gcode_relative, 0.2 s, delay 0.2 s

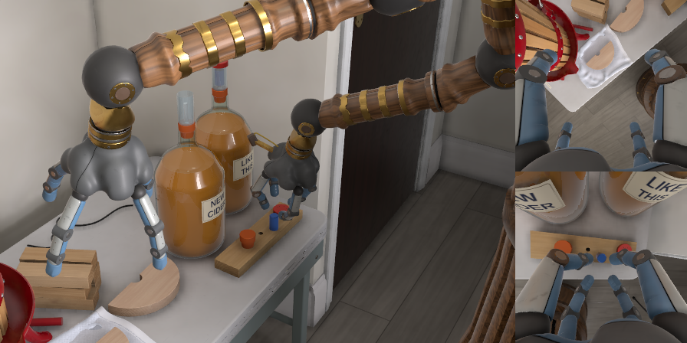R 321 -589 118, 19 -28 -94, -95 -28 -11, 47, tips 0 -33 179, 34 0 179, 0 33 179, -34 0 179. L 645 -91 417, 17 -17 -97, -55 -84 5, 195, tips 0 110 179, 110 0 179, 0 -110 179, -110 0 179. Camera 456 842 1084, -5 -85 -52, -100 5 1

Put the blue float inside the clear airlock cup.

T1 G91 G1 X3.4 Y-6.7 Z-8.3 A4.4 B4.1 C-0.3 S47.4
